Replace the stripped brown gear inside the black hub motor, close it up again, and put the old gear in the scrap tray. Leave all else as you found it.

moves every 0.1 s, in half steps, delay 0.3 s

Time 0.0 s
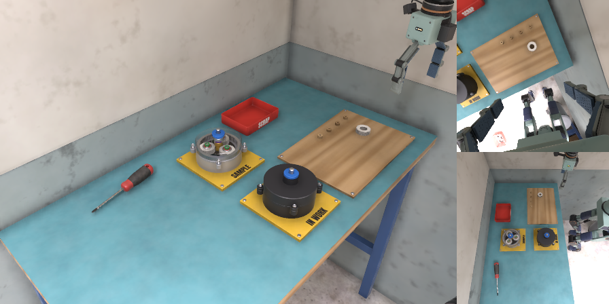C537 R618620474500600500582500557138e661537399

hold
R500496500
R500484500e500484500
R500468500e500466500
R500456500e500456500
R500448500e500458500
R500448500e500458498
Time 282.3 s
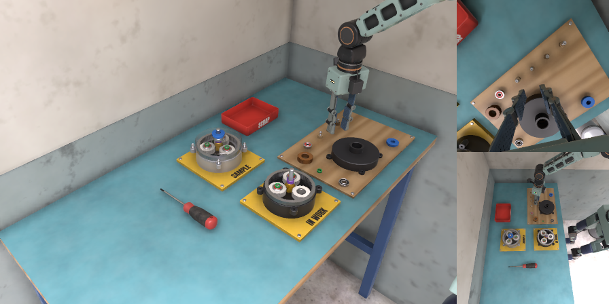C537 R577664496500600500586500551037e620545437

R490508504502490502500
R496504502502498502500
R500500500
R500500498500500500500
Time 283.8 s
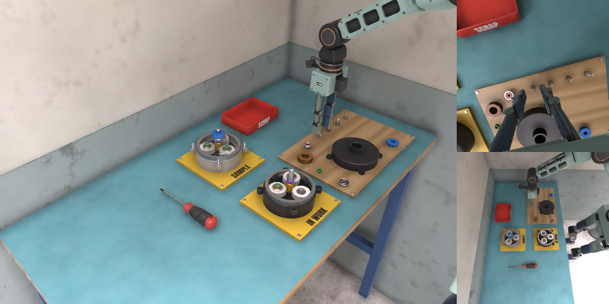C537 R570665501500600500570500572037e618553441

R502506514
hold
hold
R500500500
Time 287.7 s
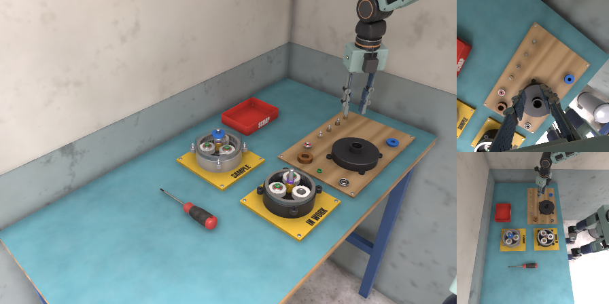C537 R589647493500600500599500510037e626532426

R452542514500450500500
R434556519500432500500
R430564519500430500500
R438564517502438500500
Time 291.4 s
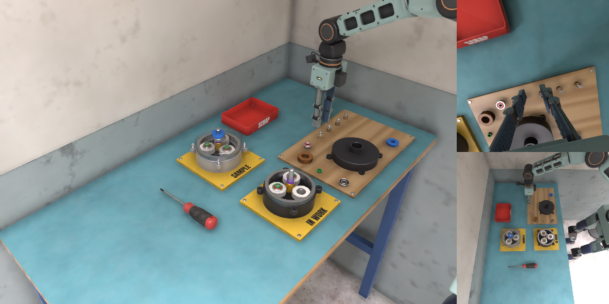C537 R570666507500600500569500572037e617557443

R453504424
R468512446
R482514468
R492510488
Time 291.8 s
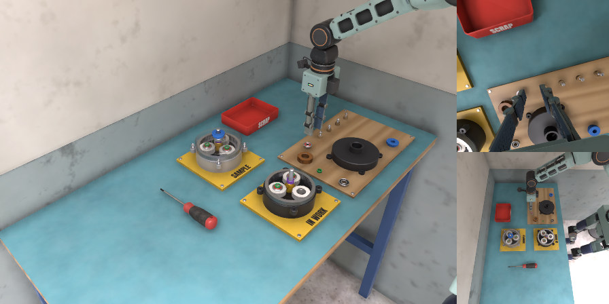C537 R561665491500600500569500572037e613549437

R498502498500500500500
R500500500
hold
hold
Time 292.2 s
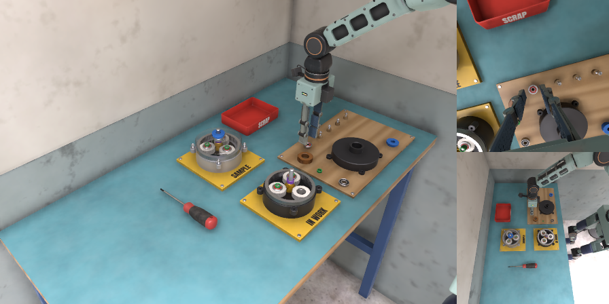C537 R558667487500600500570500572037e611548436

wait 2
R500506500
R502512500
R502520500
R502524498
R500522498
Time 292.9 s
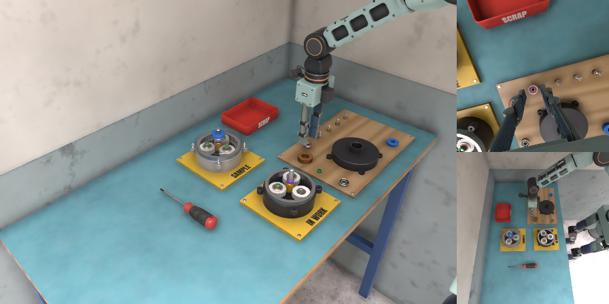C537 R558668487500600500570500572037e611549436

R500514500
hold
hold
R500498500500500500463
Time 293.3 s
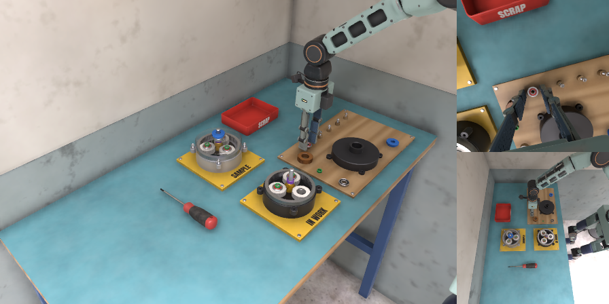C537 R558672486500600500570500572037e610551438

hold
R500500500
hold
hold
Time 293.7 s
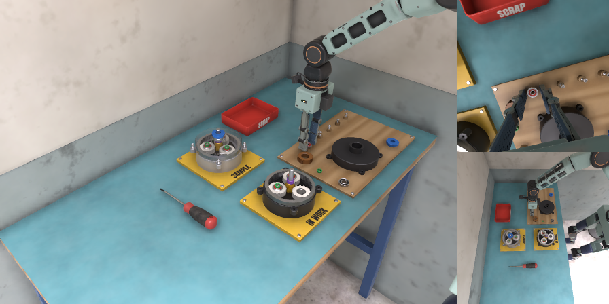C537 R558672487500600500570500572026e610551438

hold
hold
hold
R500494500
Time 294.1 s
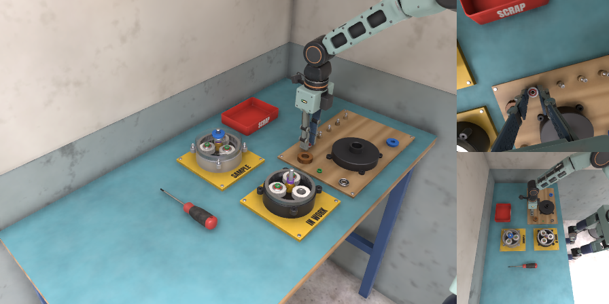C537 R558672487500600500570500572025e610551438

R500484498
R498466492
R496454480
R490448458
R483448436
R479452420
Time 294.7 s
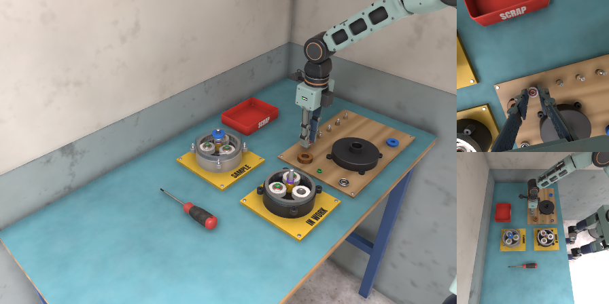C537 R558667485500600500570500572025e611546435

R479456412
R479458408e504452452
R479458408
R477458408
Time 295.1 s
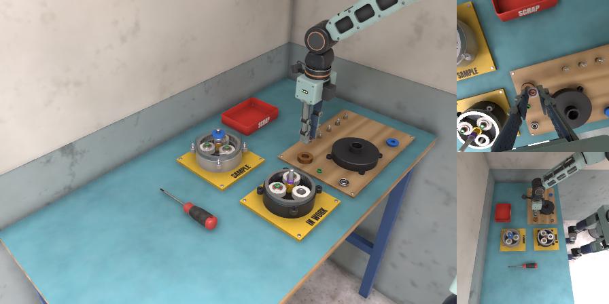C537 R555657471500600501569500572025e611534424

R477460406
R477466406
R477478406
R477494410
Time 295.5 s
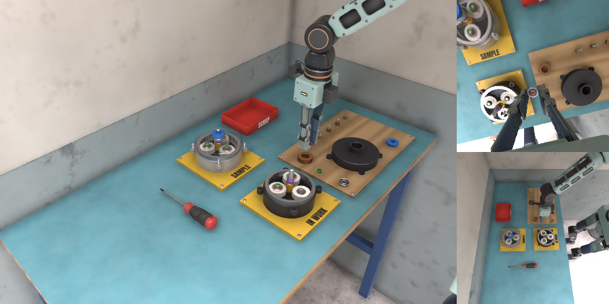C537 R550647451500600501569500572025e611525413

R479512418
R485534440
R492552464
R496550484
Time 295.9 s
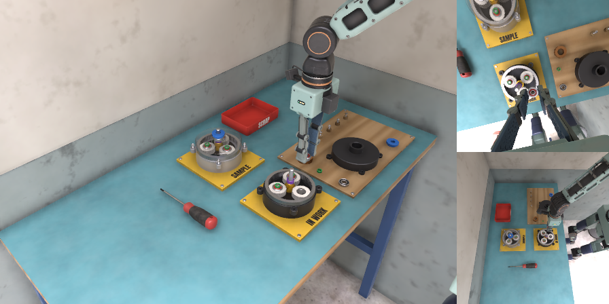C537 R545644431500600500569500572025e609520404

R498538496
R500520500
hold
hold
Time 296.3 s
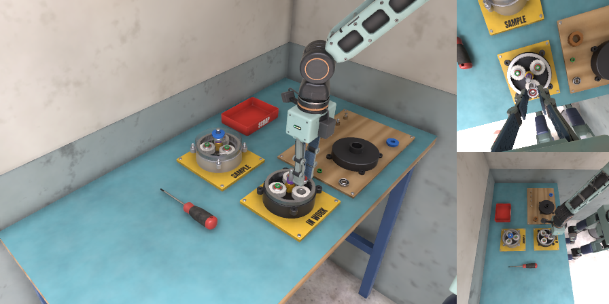C537 R543653424501600500569500572025e604523406

hold
hold
hold
hold
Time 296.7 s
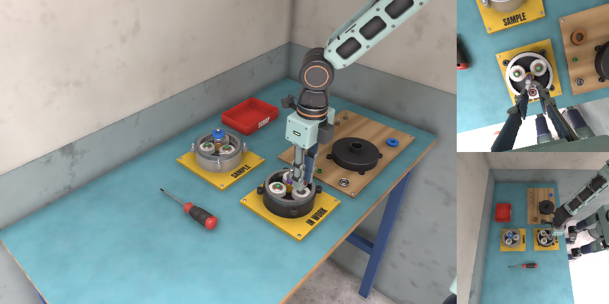C537 R543655424500600500569500572025e604524406

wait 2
R500502500
R500504500
R500508500
R500512498
R500512498
R500508500
hold
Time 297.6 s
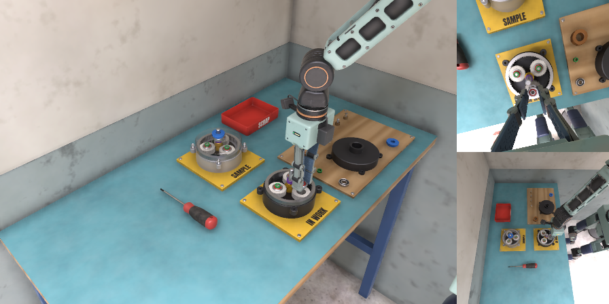C537 R543656424500600500569500572025e603524407

hold
hold
hold
hold
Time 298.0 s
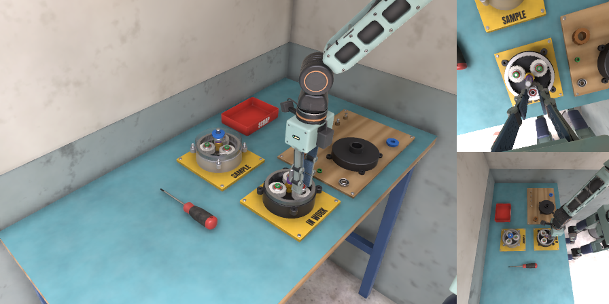C537 R543658424500600500569500572025e602525407

R502502500
hold
hold
R502502500500500500510
R502502500500500500509
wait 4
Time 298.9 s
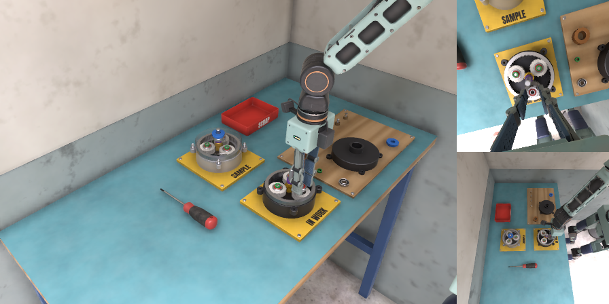C537 R544658424500600500569500572034e603525407

R500494500e508500504
R500488500
R500486500
R500488500
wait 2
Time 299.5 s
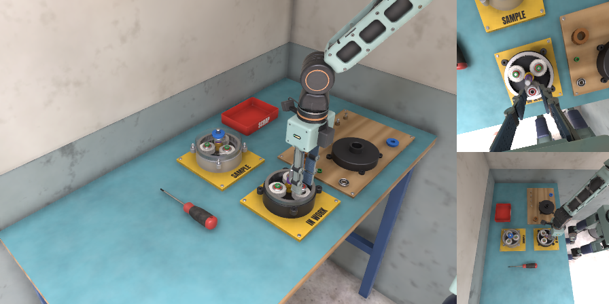C537 R544656424500600500569500572034e604524407

R498500500500500500480
hold
hold
hold
